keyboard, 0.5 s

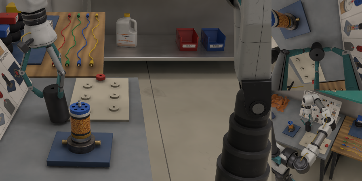R -215 511 999, 14 99 5, -69 6 72, 51, tips 0 -31 198, 27 17 199, -27 16 199. Base. Camera 606, 1 45 89, 100 -2 0

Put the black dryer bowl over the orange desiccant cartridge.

> d3 r31 s1 k7 j16 x15
